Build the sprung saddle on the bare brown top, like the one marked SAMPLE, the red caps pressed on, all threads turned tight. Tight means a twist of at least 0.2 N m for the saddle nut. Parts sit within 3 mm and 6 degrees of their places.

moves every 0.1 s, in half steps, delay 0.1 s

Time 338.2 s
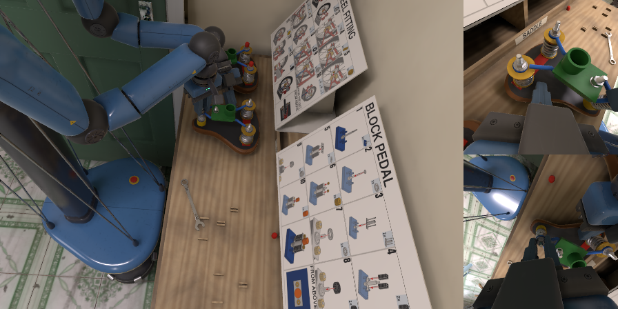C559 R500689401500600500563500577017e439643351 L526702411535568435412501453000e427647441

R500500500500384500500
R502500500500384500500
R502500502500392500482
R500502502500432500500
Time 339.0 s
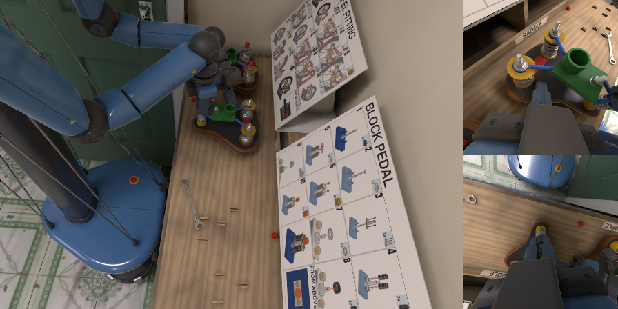C559 R500689401500600500462500592012e439643351 L526702411535568435412501453000e427647441

R500500500500544500500
R500500500500588500500
R500500500500604500500
R500500500500606500500
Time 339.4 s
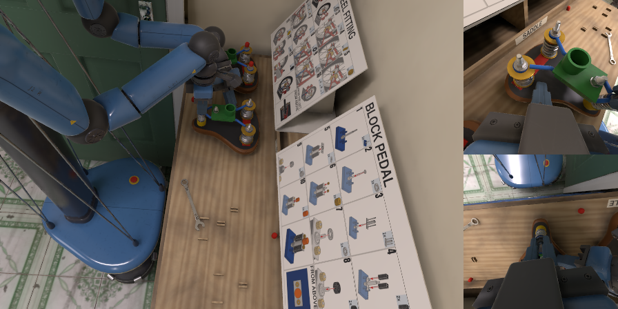C559 R500689401500600500513500599012e439643351 L526702411535568435412501453000e427647441

R500500500500606500500
R500500500500604500500
R500500500500604500500
R500500500500604500500
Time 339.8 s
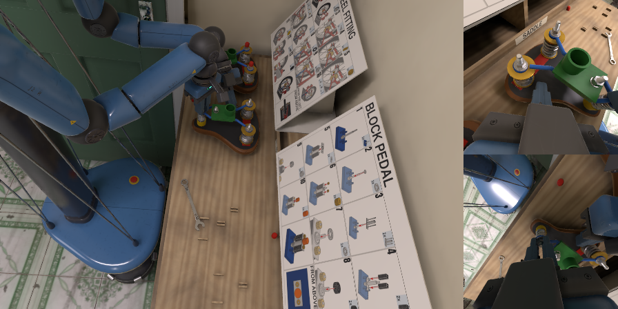C559 R500689401500600500580500560012e439643351 L526702411535568435412501453000e427647441

R500500500500606500500
R500500500500606500500
R500500500500606500500
R500500500500604500500
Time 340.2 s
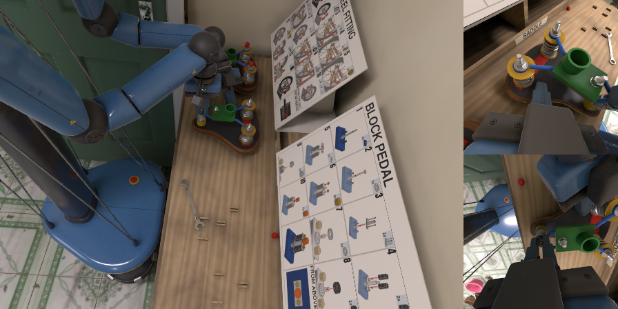C559 R500689401500600500599500485012e439643351 L526702411535568435412501453000e427647441

R500500500500604500500
R500500500500600500500
R500500500500564500500
hold
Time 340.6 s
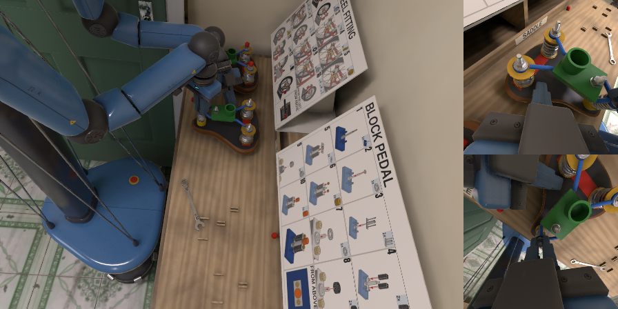C559 R500689401500600500570500429012e439643351 L526702411535568435412501453000e427647441

hold
hold
R500500500500544500500
R500500500500586500500
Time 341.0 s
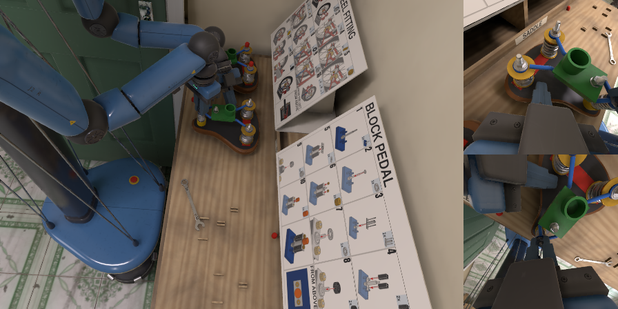C559 R500689401500600500560500420012e439643351 L526702411535568435412501453000e427647441

R500500500500602502500
R502500500500596500500
R502500500500560500500
R502500500
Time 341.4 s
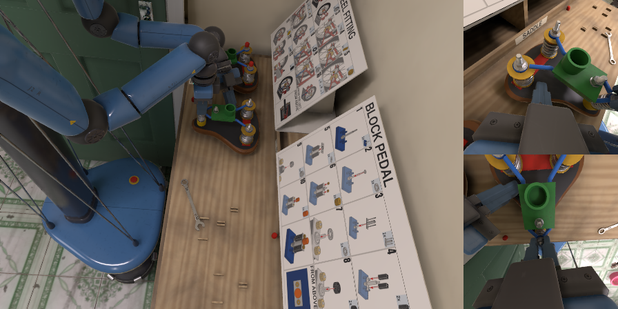C559 R500689401500600500502500400013e439643351 L526702411535568435412501453000e427647441

hold
hold
R502500500500500500510
R502500500500500500506
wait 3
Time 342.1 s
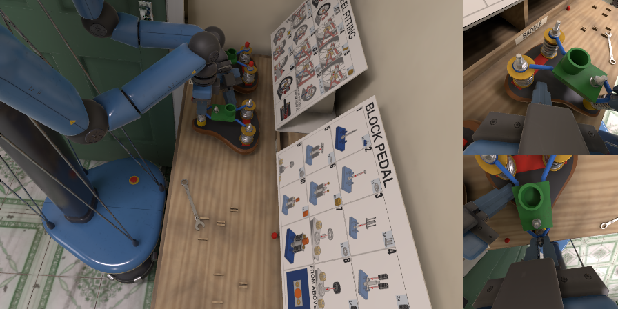C559 R500689401500600500500500400014e439643351 L526702411535568435412501453000e427647441

hold
hold
hold
R504472494502506498500 L490478514
R509450482504514498500 L479450529506504502500
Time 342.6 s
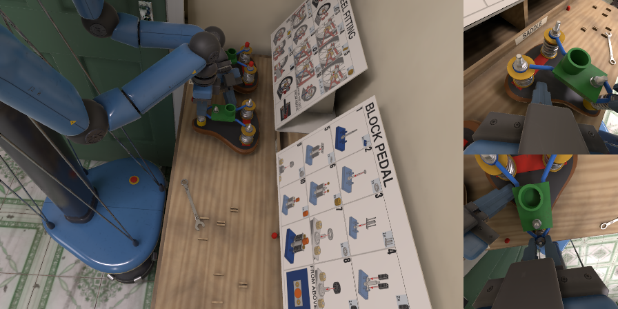C559 R500688401500600500500500400019e439643351 L525701411535568435412500453000e426648441

R526466449512534494500 L451454540526520505500
R541498419520554491506 L421478545548536510525
R545512410524566491500 L413498545562542512500
R541514419526570491500 L417510541568544514500
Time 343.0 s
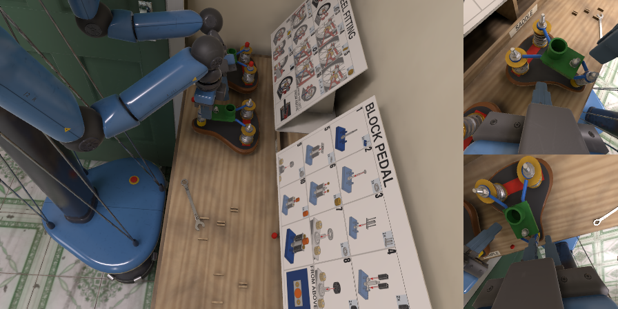C559 R507683388506599510470512405019e435645342 L513694420521583449405506470000e421648441

R538516431526570491500 L417516543567540516500
R536516439528568491500 L421518545563534516500
R534514445528568491500 L437528538548524510500
R532512447528568493500 L457536527532514507500
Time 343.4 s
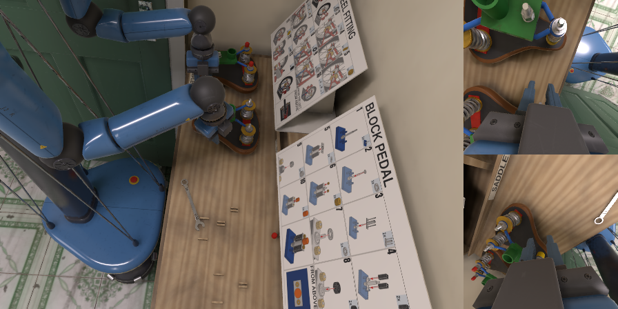C559 R515686373521595524428532438025e427647335 L496698429503599490400503499025e415647441

R530512447530568493500 L476530513516506503500
R530512445532568493500 L492516504
R532512445534566493500 L500506500
R532512447534564493500
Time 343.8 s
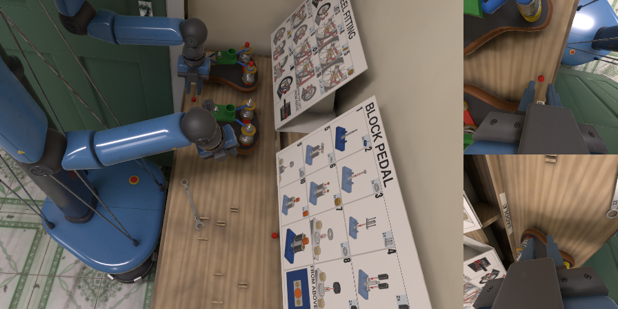C559 R522689361540587530411544490025e420648333 L492703432501600500400501503025e413647441

R530512447534564493500
R530510445536566493500
R532510443538564491500
R532512441538564491500
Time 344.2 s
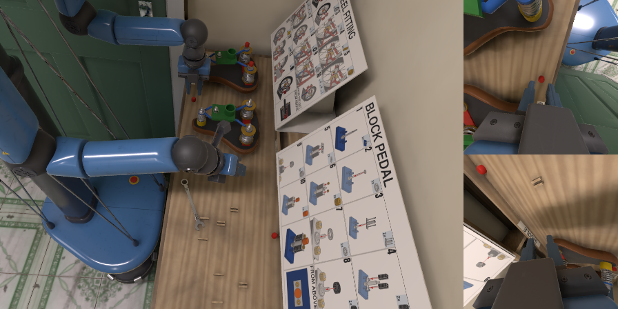C559 R529691349558576528422543545025e415648333 L492703432500600500400500503025e413647441

R532512437538562491500
R534512435540562489500
R536512429540562485500
R536514425540560485500
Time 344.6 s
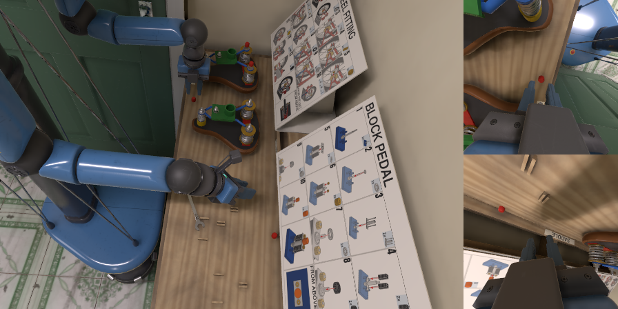C559 R537694335575564517457527586025e414648333 L492703431500600500400500503025e413647441

R539516419538556485500
R541518417534550485500
R540526437524536487500
R537530463514522492500
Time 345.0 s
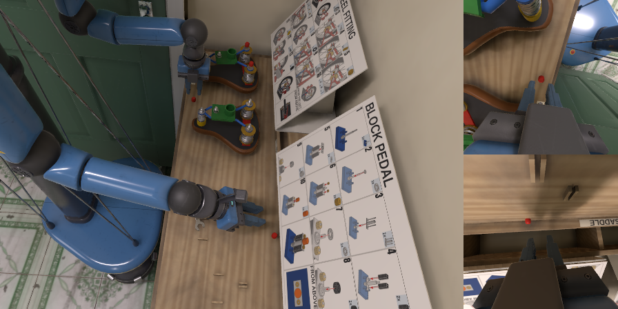C559 R545698318585552501496504600025e420648332 L492703432501600500400501503025e413647441

R526522485
R512512498
R502504502500500500500
hold
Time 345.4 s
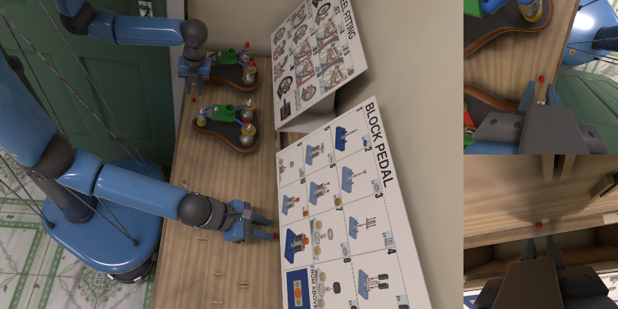C559 R550703315587550498503500600025e425647331 L492703431500600500400500503025e413647441

hold
hold
hold
L500524498
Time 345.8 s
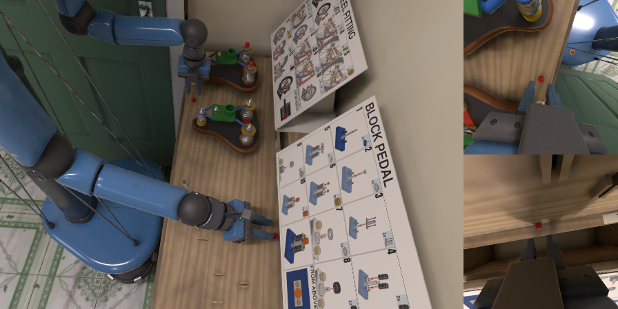C559 R550702315587550498503500600025e425647331 L492703431500600500400500503025e413647441

R500500500 L498548498
L498548498
L500534500500500500500
L500518500
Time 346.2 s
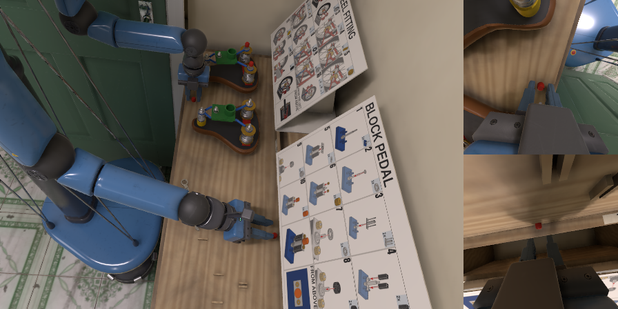C559 R550702315587550498503500600025e425647331 L492712431500600500400500503025e413647441

hold
hold
L500498500500500500483
hold
hold
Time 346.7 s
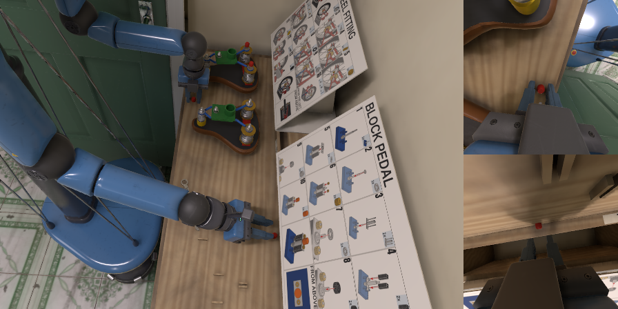C559 R550702315587550498503500600025e425647331 L492713431500600500400500503023e413647441

hold
hold
hold
L506468496
L518434487
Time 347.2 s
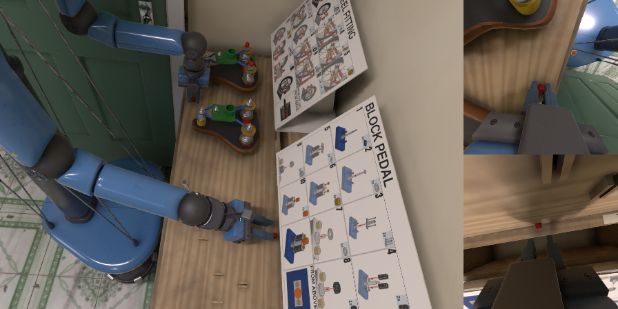C559 R550702315587550498503500600025e425647331 L492712431500600500400500503015e413647441

L551420466
L582420447
L600422439
L606426438
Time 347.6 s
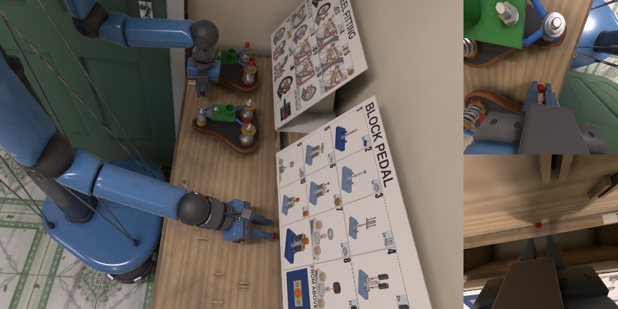C559 R550702315587550498503500600025e425647331 L505695423500600500400500503015e431647438

L606436445
L603448453
L587464465
L567476478
